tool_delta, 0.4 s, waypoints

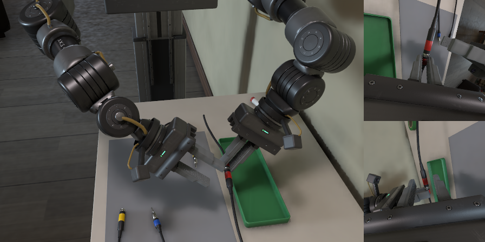R 55 492 443, 83 54 -14, -56 83 -7, 38. L 95 512 488, -57 80 -19, -82 -57 3, 11. Camera 634, 0 63 77, 100 0 0

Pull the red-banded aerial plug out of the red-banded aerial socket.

R500497540499501500500 L500500501500500500489
